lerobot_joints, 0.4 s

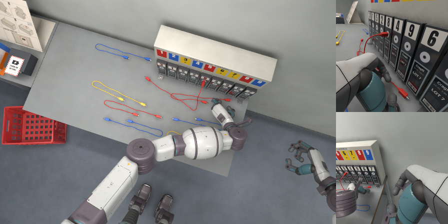R joints 63 76 -66 97 109 -40 15, 652 -405 263, -8 59 -80, 100 5 -7, 13, tips 24 34 133, 26 82 135, 9 54 93. L joints 59 -3 -78 56 1 -92 156, 802 -107 31, 60 -9 -80, -15 -99 -1, 19, tips 24 -31 133, 25 -86 135, 8 -54 93. Torso joints 567. Base. Camera 463 57 1286, 14 7 -99, 43 -90 -1
{"right_j1.pos": 62.7, "right_j2.pos": 76.2, "right_j3.pos": -66.2, "right_j4.pos": 96.5, "right_j5.pos": 108.8, "right_j6.pos": -40.2, "right_j7.pos": 15.3, "right_grip.pos": 11, "right_thumb_x.pos": 24.3, "right_thumb_y.pos": 34.3, "right_thumb_z.pos": 132.9, "right_index_x.pos": 25.9, "right_index_y.pos": 81.7, "right_index_z.pos": 135.1, "right_middle_x.pos": 8.7, "right_middle_y.pos": 54.4, "right_middle_z.pos": 92.6, "left_j1.pos": 59.3, "left_j2.pos": -2.8, "left_j3.pos": -77.6, "left_j4.pos": 56.3, "left_j5.pos": 1.4, "left_j6.pos": -92.1, "left_j7.pos": 156.1, "left_grip.pos": 16, "left_thumb_x.pos": 24.1, "left_thumb_y.pos": -30.8, "left_thumb_z.pos": 132.9, "left_index_x.pos": 25.3, "left_index_y.pos": -85.6, "left_index_z.pos": 135.3, "left_middle_x.pos": 8.1, "left_middle_y.pos": -54.0, "left_middle_z.pos": 92.8, "t1.pos": 567.3, "forward.pos": 0.0, "left.pos": 0.0, "turn_left.pos": 0.0}

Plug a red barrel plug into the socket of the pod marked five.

{"right_j1.pos": 62.9, "right_j2.pos": 76.2, "right_j3.pos": -66.2, "right_j4.pos": 96.5, "right_j5.pos": 108.6, "right_j6.pos": -40.2, "right_j7.pos": 15.5, "right_grip.pos": 11, "right_thumb_x.pos": 24.3, "right_thumb_y.pos": 33.8, "right_thumb_z.pos": 133.0, "right_index_x.pos": 25.9, "right_index_y.pos": 81.8, "right_index_z.pos": 135.1, "right_middle_x.pos": 8.7, "right_middle_y.pos": 54.3, "right_middle_z.pos": 91.9, "left_j1.pos": 59.7, "left_j2.pos": -3.2, "left_j3.pos": -78.1, "left_j4.pos": 55.0, "left_j5.pos": 2.3, "left_j6.pos": -91.2, "left_j7.pos": 156.3, "left_grip.pos": 15, "left_thumb_x.pos": 24.2, "left_thumb_y.pos": -30.6, "left_thumb_z.pos": 132.9, "left_index_x.pos": 24.8, "left_index_y.pos": -85.3, "left_index_z.pos": 135.1, "left_middle_x.pos": 8.1, "left_middle_y.pos": -54.0, "left_middle_z.pos": 92.9, "t1.pos": 567.0, "forward.pos": 0.2, "left.pos": 0.0, "turn_left.pos": 0.0}
